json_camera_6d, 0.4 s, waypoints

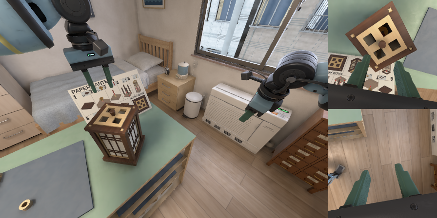R 318 21 466, 0 56 83, 69 -60 41, 44. L -207 -77 404, 0 75 66, -81 39 -44, 42. Base. Camera 607, 0 -75 -66
{"right": {"position": [0.318, 0.021, 0.466], "rotation": [-0.727, -0.568, 0.386, 0.687, -0.603, 0.406], "gripper": 0.044}, "left": {"position": [-0.207, -0.077, 0.404], "rotation": [0.590, 0.531, -0.608, -0.807, 0.390, -0.443], "gripper": 0.042}, "base": [0.000, 0.000, 0.000]}

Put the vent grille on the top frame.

{"done": true}
